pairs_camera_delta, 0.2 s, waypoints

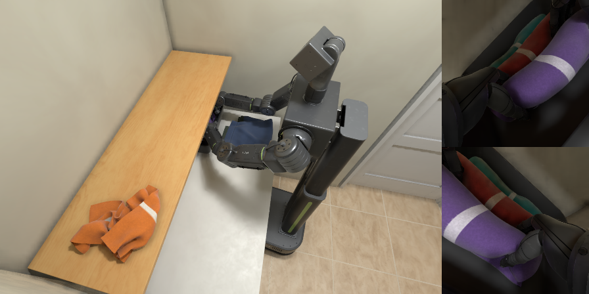R -96 -192 1513, -2 65 76, -97 -20 14, 59, tips 12 3 106, 18 75 108, 3 74 108, -11 70 105, -26 73 92. L -137 -57 1418, 4 51 86, 88 39 -28, 58, tips 13 -3 106, 18 -74 107, 3 -73 108, -11 -73 106, -25 -70 93. Base. Camera 1134, -3 -59 -81

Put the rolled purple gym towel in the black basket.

R: position x=+4 y=-1 z=-2 rotation rx=-0.4 ry=+0.4 rz=-0.2 grip=+22 thumb thumb_x=+0 thumb_y=-13 thumb_z=-3 index index_x=+0 index_y=+13 index_z=-4 middle middle_x=+0 middle_y=+15 middle_z=-2 ring ring_x=+1 ring_y=+18 ring_z=-2 little little_x=+1 little_y=+11 little_z=-4 | L: position x=+4 y=+0 z=-2 rotation rx=-0.5 ry=+0.3 rz=-0.2 grip=+22 thumb thumb_x=+0 thumb_y=+13 thumb_z=-3 index index_x=+0 index_y=-15 index_z=-3 middle middle_x=+0 middle_y=-16 middle_z=-3 ring ring_x=+1 ring_y=-15 ring_z=-3 little little_x=+1 little_y=-16 little_z=-6 | base forward=+0 left=+0 turn_left=+0.0
